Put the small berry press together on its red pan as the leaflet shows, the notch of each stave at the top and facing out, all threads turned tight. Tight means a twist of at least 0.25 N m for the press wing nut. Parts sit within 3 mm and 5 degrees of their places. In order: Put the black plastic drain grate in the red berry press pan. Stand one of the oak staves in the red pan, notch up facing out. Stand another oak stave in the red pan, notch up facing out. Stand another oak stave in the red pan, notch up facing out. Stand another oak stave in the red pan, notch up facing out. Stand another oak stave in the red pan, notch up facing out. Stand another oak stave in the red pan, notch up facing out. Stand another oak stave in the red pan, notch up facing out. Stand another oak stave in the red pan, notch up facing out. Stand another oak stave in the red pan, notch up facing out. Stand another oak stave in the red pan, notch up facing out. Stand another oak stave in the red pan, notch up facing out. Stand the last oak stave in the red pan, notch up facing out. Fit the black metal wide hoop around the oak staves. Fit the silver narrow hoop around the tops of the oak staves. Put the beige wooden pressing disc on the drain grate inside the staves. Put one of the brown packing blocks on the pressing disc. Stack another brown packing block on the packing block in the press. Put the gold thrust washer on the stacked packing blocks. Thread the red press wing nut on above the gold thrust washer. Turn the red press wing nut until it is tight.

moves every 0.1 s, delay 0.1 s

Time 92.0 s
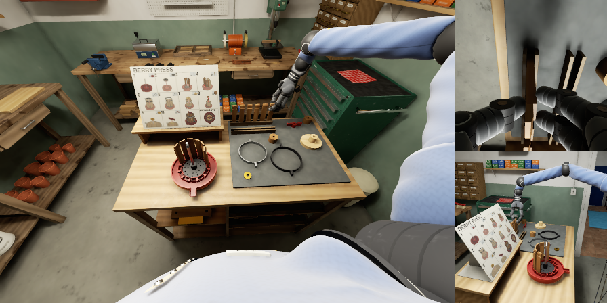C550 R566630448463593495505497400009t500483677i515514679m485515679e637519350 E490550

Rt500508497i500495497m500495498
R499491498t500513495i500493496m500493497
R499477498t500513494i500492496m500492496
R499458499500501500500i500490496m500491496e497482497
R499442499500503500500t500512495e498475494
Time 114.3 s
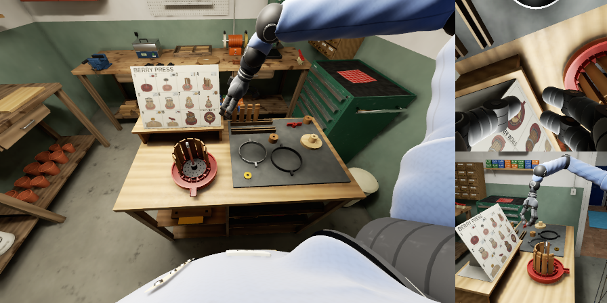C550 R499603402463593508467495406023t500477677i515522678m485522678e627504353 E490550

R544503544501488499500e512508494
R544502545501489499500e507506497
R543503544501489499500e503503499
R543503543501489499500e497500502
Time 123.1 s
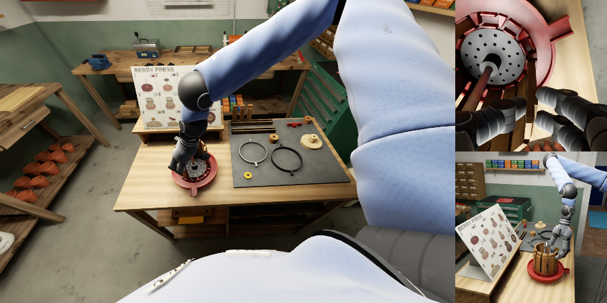C550 R449626340464593512460497408007t500485676i515515678m485514678e567503375 E490550

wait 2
Rt500509496i500492497m500494498
Rt500504498i500497499m500497499
Rt500499500i500501500m500501500
Rt500498500i500502500m500502500
Rt500497500i500503500m500503500
Rt500496500i500504500m500504500
Rt500494500i500505500m500505500
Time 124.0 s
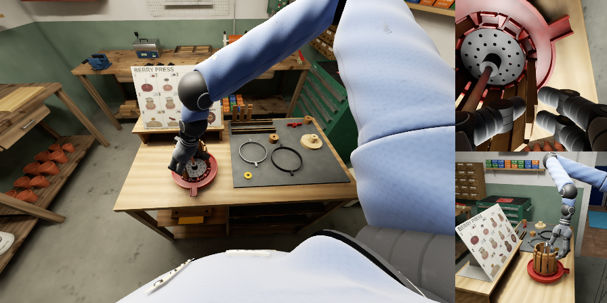C550 R450626340464593512460497408013t500482677i515517678m485517678e567502375 E490550

hold
Rm500503500
hold
hold
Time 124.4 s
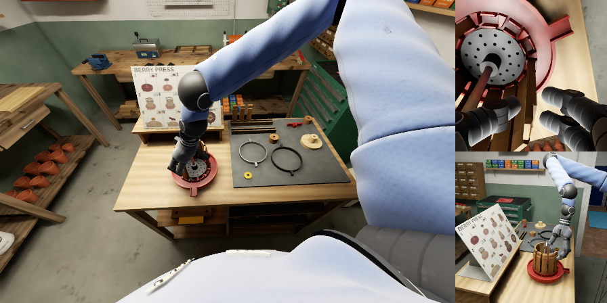C550 R450626340464593512460497408022t500477677i515521678m485521678e567502375 E490550

hold
R499497499
R499487499
R499475498
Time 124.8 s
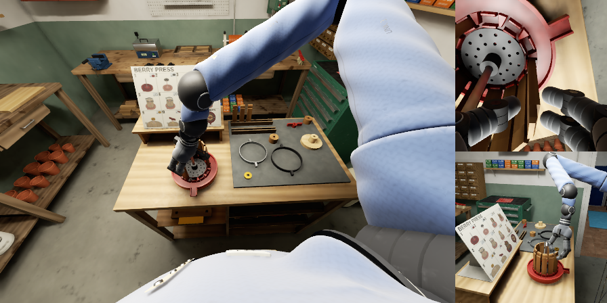C550 R450625340464593512460497408023t500476677i515522678m485522678e567502375 E490550

R500458498500499500500e515472487
R501445500500498499500e521463482
R509446512500496499500e537470481
R520458527500495500500e554487483
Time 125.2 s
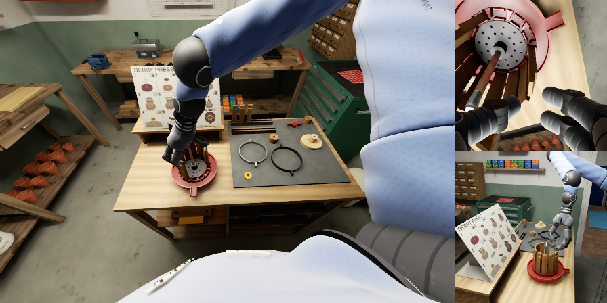C550 R450606340464593512462497407023t500476677i515522678m485522678e572490370 E490550

R531477541499494500500e563506486
R537494549500494500500e562518489
R538503551500494500500e557521489
R537504551500494500500
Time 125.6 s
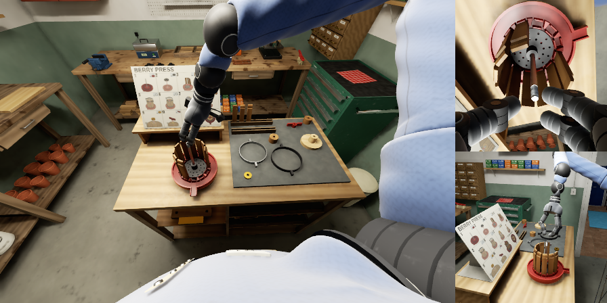C550 R464599358463593508471496404023t500476677i515522678m485522678e596490363 E490550

R538504551500494499500
R538503550501494499500e539518488
R538503550501494500500e534513487
R538504550501494500500e528511488
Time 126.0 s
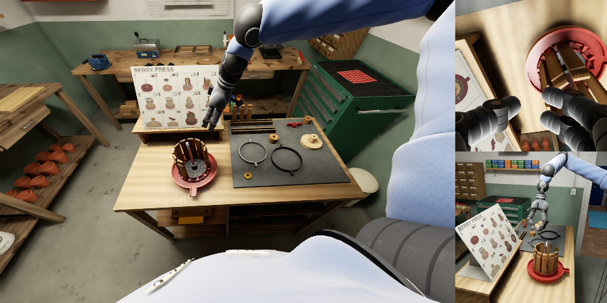C550 R481601380463593504480496402023t500476677i515522678m485522678e615498358 E490550

R539504551501494499500e524510490
R539504551501494499500e517510493
R538504550501495499500e513508495
R538504550501495499500e508506497
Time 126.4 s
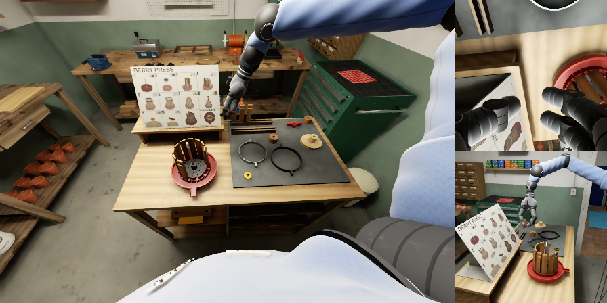C550 R500604405463593500490496401023t500476677i515522678m485522678e626502353 E490550

R538503550501494500500e503504499
R538503551501494500500
R538503551501495499500
R538504550501496499500
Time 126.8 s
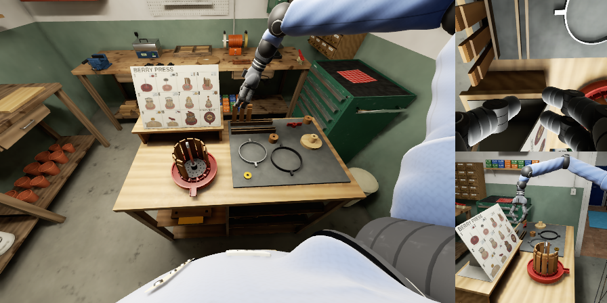C550 R515605425462592497499496400023t500476677i515522678m485522678e627503353 E490550

R537509548501496499500e486503510
R534517544501496499500e483506513
R522533530501497499500e486515514
R508548512
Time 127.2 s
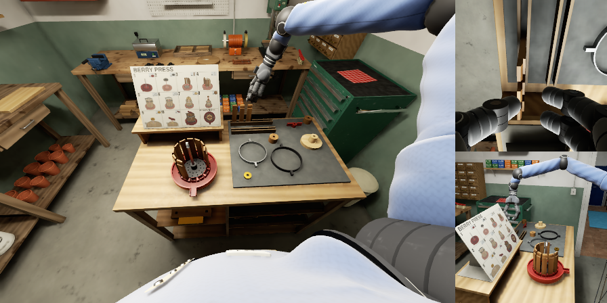C550 R531611445463593494505496400023t500476677i515522678m485522678e622505356 E490550

R501546501
R499534498
R499517497
R498505498
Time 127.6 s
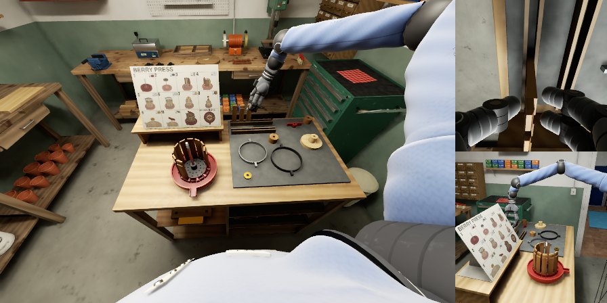C550 R532629446463593494506496400023t500476677i515522678m485522678e620513360 E490550

hold
hold
hold
R500499499
hold
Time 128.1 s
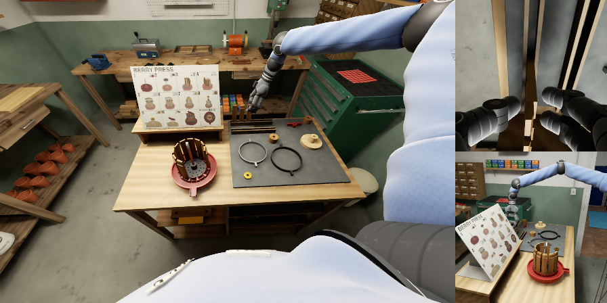C550 R532630446463593494506496400023t500476677i515522678m485522678e621515360 E490550

R500498498
hold
hold
hold
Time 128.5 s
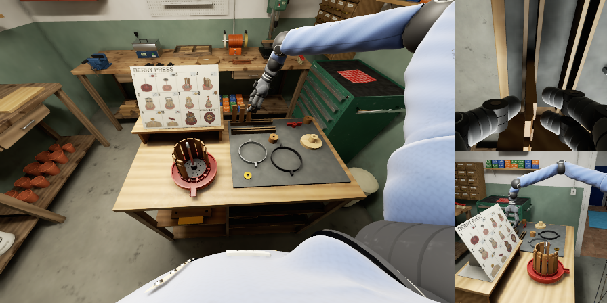C550 R532630446463593495506496400023t500476677i515522678m485522678e621515360 E490550

Rt500505500i500495500m500496500
hold
Rt500505500i500495500m500496500
Rt500505500i500495500m500495500
Rt500505500i500495500
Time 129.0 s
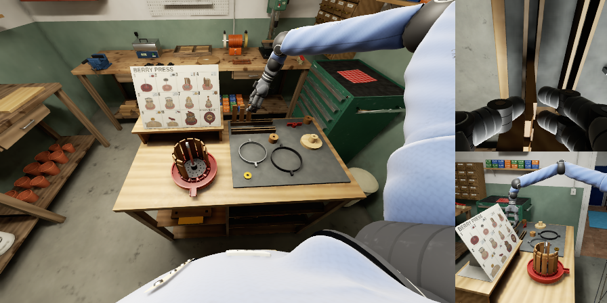C550 R532630446463593494506496400013t500482677i515517678m485518678e621515360 E490550

Rt500505500i500495500m500495500
Rt500502499i500498499m500499499
Rt500506497i500495498m500496498
Rt500510495i500492496m500493497
Rt500512495i500491496m500491497
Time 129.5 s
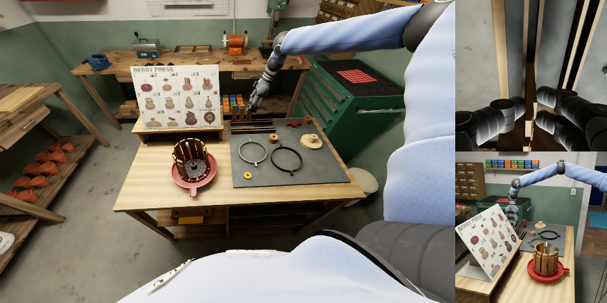C550 R532630446463593494506496400009t500484677i515514678m485516678e621515360 E490550

R499493498
R499481498
R499465499
R499449499e496476495
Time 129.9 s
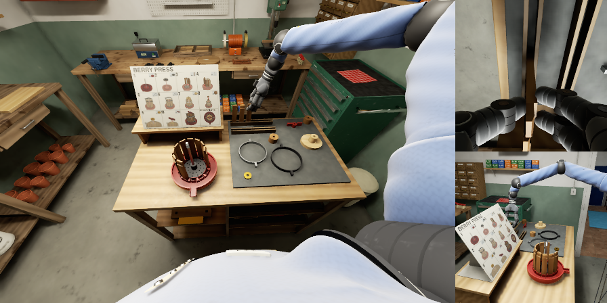C550 R532627446463593495505496400007t500485676i515514678m485515678e621513359 E490550

R499438498e495470493
R498434498e493469493
R498434498e491469493
R497434496
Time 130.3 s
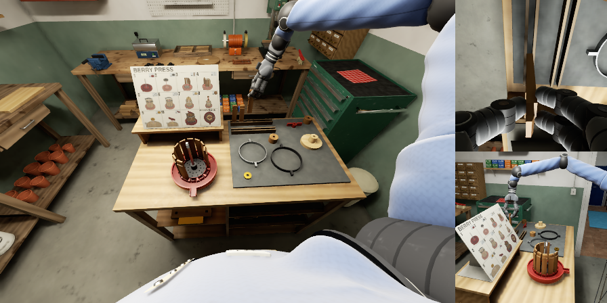C550 R532603446463593495505497400007t500485676i515514678m485515678e621501355 E490550

R493438489499499500500
R484445476
R475458463500499499500
R468477452500499499500e507490490
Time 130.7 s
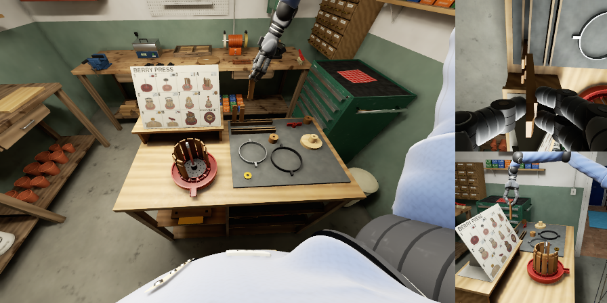C550 R529578441463593495506497400007t500485676i515514678m485515678e621489350 E490550

R465493447e510498492
R463500445499499500500e510503495
R464504445e508506498
R463505444499499501500e506506499
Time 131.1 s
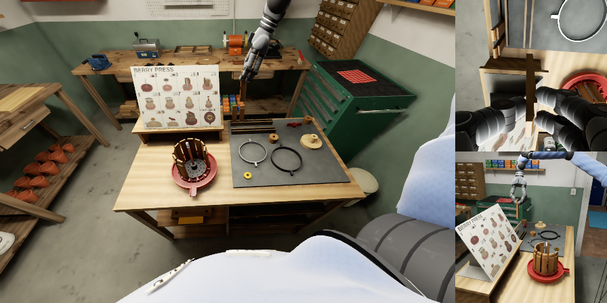C550 R513572418464593495507497400007t500485676i515514678m485515678e626486346 E490550

R463505444499499501500e503506501
R463504444e500505503
R464505444e497503504
R463505444499499501500e493502506
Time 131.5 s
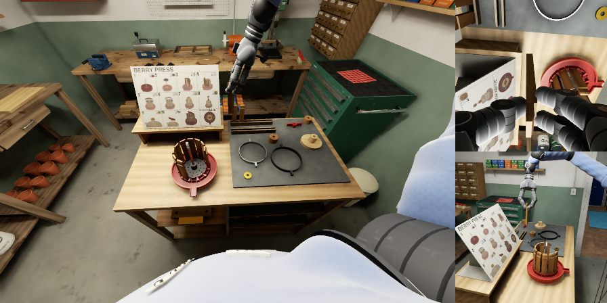C550 R498575395464593495507497400007t500485676i515514678m485515678e625486346 E490550

R463505444e490501507
R463505444e486500509
R463505444499499501500e482499510
R463505444e479497511
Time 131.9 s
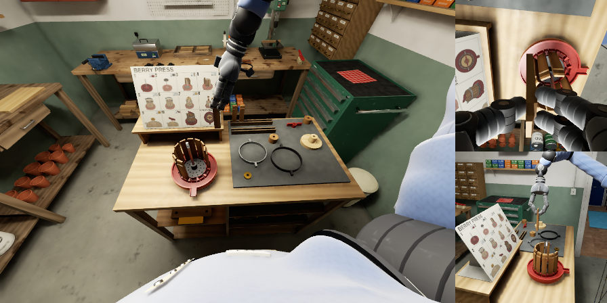C550 R484577374464593495508498400007t500485676i515514678m485515678e621485349 E490550

R463505444499499500500e474496513
R463505444e470495514
R464508446499499501500e467497514
R466516450e464501516
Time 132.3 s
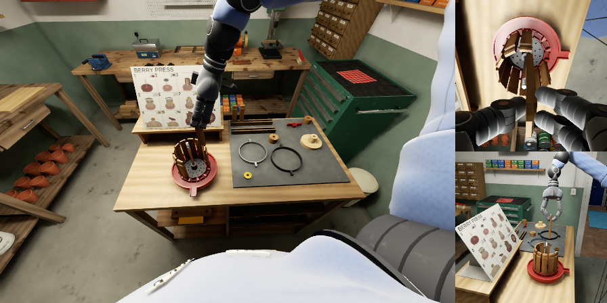C550 R469579351464593494508497400007t500485676i515514678m485515678e608481354 E490550

R472529460499499501500e465509519
R483547480e474525523
R493559497e485539524
R498562504e491544523
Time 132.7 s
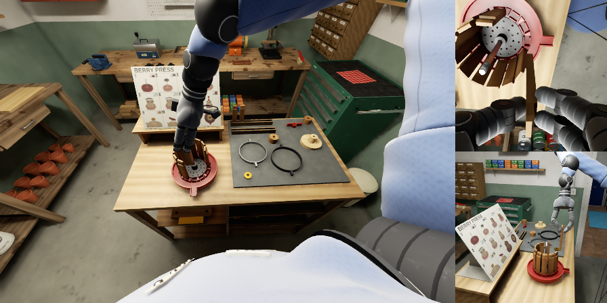C550 R459592336464593494509497400007t500485676i515514678m485515678e592484362 E490550

R499556504e493541520
R499543502
R499527501501500500500
R499512500
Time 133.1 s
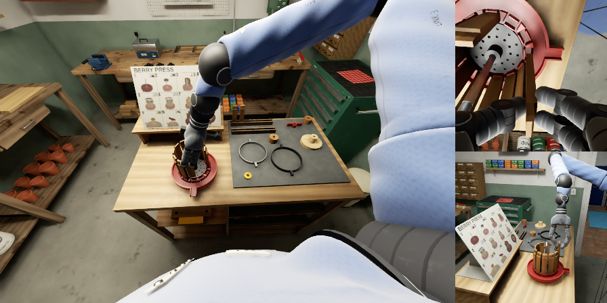C550 R458616337464593493510496401007t500485676i515514678m485515678e587499370 E490550

hold
hold
hold
hold
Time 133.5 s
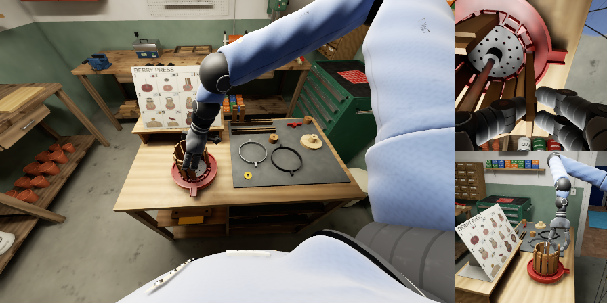C550 R458619338464593494510497401007t500485676i515514678m485515678e587502371 E490550

hold
R498500499
hold
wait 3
R500501498499501501500
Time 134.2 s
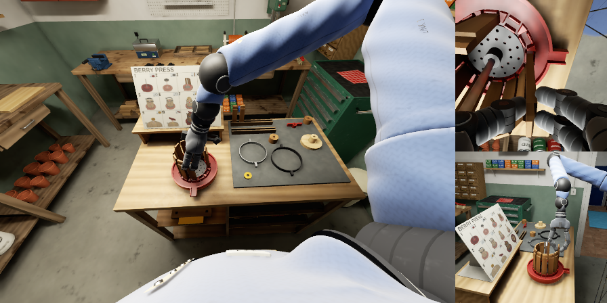C550 R458619338464593494510497401007t500485676i515514678m485515678e587502371 E490550

R500503498499502501500
R501504499
R500504500
R499504499
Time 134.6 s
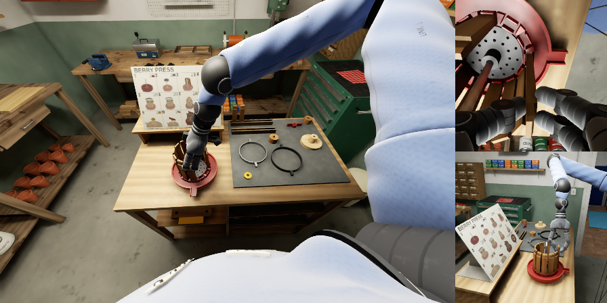C550 R458621338463593493508496400007t500485676i515514678m485515678e588504372 E490550

R498504499
R499505499
R499505499
R499505499
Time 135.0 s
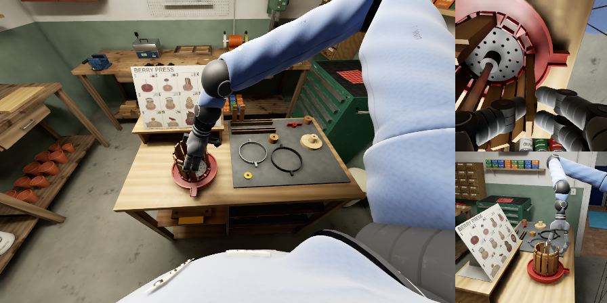C550 R458623338463593493508496400007t500485676i515514678m485515678e587506372 E490550

R499505499
R499504499
R499504499
R500503499
